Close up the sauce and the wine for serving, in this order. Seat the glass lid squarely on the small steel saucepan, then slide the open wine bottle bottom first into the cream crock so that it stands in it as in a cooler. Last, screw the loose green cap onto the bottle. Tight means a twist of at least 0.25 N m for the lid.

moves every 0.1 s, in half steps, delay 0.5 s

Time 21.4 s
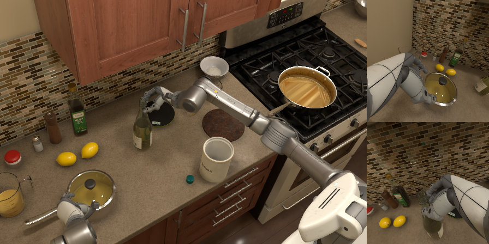C550 R489800516430570484478500598020t515531634i525569636m506567635r489545561e612779470 L443809416528570565592500461046t512492634i516407635m507453580r489457571e486818305

R563420479t504538483
R572418474500496500500t504538483
R580416472t504538483
R584420472t504538483
R587426471497496501500t504538483e553486514
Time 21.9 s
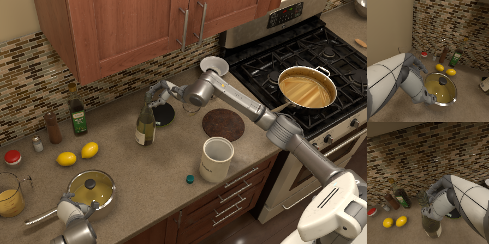C550 R496786513430570484478500598020t515531634i526568636m508567636r489546560e621776475 L443809416528570565592500461046t512492634i516407635m507453580r489457571e486818304

R588432469t504538483e557490512
R591442468500496500500t504538483
R596450467500496500500t504538483
R601460467t504538483
R603468466499496502500t504538483m497480490
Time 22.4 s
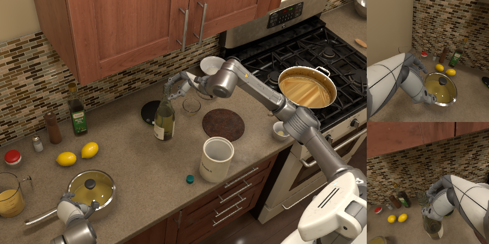C550 R515767506430570484477499597020t515531634i525568636m508567636r489546560e637770480 L443809416528570565592500461046t512492634i516407635m507453580r489457571e486818304

R602476465t504538483
R599484466498496499500t504538483e574508491
R587490471498496499500t504538483m499481490e569510488
R575492473t504538483
R561492478t504538483
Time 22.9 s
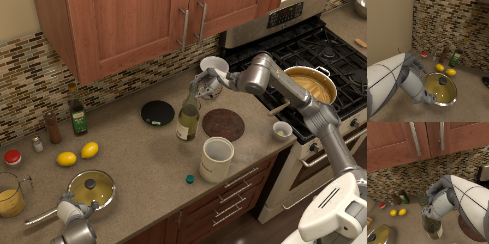C550 R539756498431570482474500597020t515531634i525568636m508567636r489546560e658768482 L443809416528570565592500461046t512492634i516407635m507453580r489457571e486818304

R549492483t504538483
R535492489498498499500t504538483
R524492492t504538483
R514494494499498502500t503538483
Rt503538483
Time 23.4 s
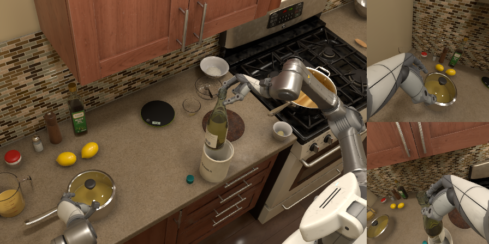C550 R562754490431570480472500596020t515531634i525568636m505566635r489546560e677769479 L443809416528570565592500461046t512492634i516407635m507453580r489457571e486818305

Rt503538483
Rt503538483
Rt503538483
Rt503538483
Rt503538483
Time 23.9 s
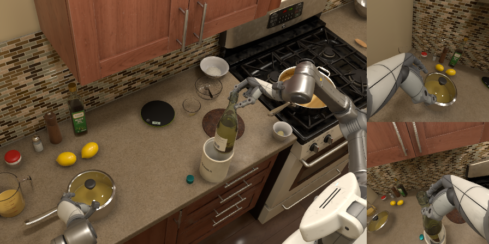C550 R568755487431569479471500596020t515531634i525568636m505566635r489546560e682769477 L443809416528570565592500461046t512492634i516407635m507453580r489457571e486818305

Rt503538483
Rt502538483
Rt502538483
Rt502538483
Rt502538483
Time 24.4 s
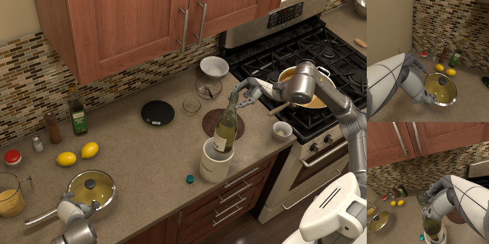C550 R568755487431569479471500596020t515531634i525568636m505566635r489546560e682769477 L443809416528570565592500461046t512492634i516407635m507453580r489457571e486818305

R499494497t502538483
R489502499t502538483
R487512500t502538483
R491526500t501538483 L501498498
R498538499t501538483
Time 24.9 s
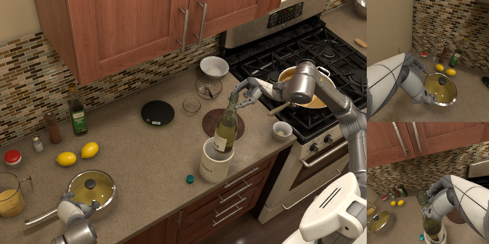C550 R568755487431569479471500596020t515531634i525568636m505566635r489546560e682769477 L443809416528570565592500461046t512492634i516407635m507453580r489457571e486818305

R504550497t501538483
R506560497t501538483
R506576497t501538483e513554480
R505586498t501538483
R504588497t501538483
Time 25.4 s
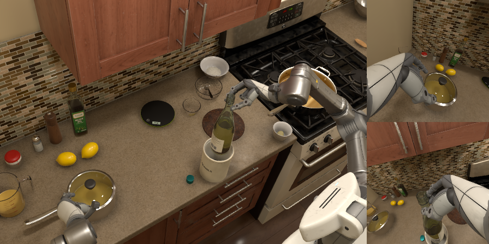C550 R565760488431570479471500596020t515531634i525568636m505566635r489546560e681773477 L443809416528570565592500461046t512492634i516407635m507453580r489457571e486818305

R504580497t501538483
R505566496t500538483
R505544496t500538483
R505526496t500538483
R504512497t500538483
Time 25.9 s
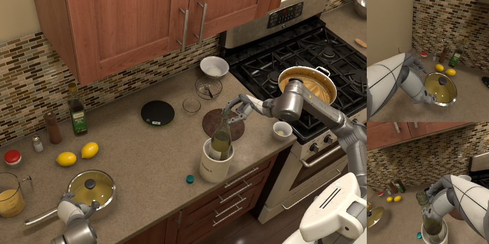C550 R565781488431569479471500596020t515531634i525568636m505566635r489546560e687786471 L443809416528570565592500461046t512492634i516407635m507453580r489457571e486818305

Rt500538483
Rt500538483
Rt500538483
Rt499538483
R503494499t499538483
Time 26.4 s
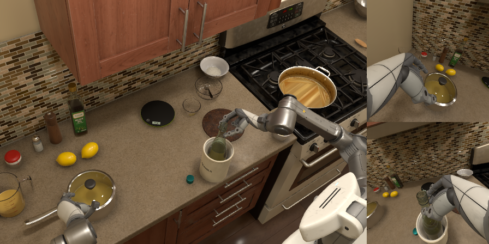C550 R565797488431569479471500596020t515531634i525568636m505566635r489546560e689793467 L443809416528570565592500461046t512492634i516407635m507453580r489457571e486818305

Rt499538483
R504494497t499538483
Rt499538483
R502498496t498528490i498485495m500487494
Rt499508498i500496499m500496499
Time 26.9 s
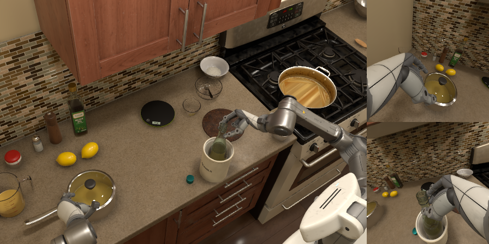C550 R565797488431569479471500596020t515531634i525568636m505566635r489546560e689793467 L443809416528570565592500461046t512492634i516407635m507453580r489457571e486818305

Rt500499500i500501500m500501500
hold
Ri500501500m500501500
Rt500501500i500501500m500501500
Rt500498499i500503500m500504500
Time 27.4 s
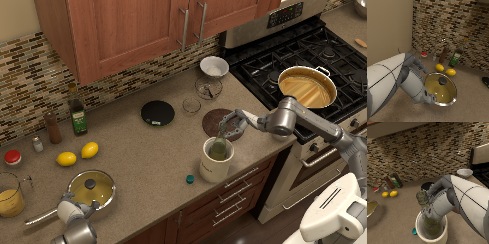C550 R565797488431569479471500596020t515531634i525569636m505566635r489546560e689793467 L443809416528570565592500461046t512492634i516407635m507453580r489457571e486818305

Rt499495500i500506500m500508500r500499504
Rt499493500i500509500m501510500r500499506
Rt499491500i500510500m501511500r500499506
Rt498489499i500510500m501511500r500499506
Rt499491499r500499505
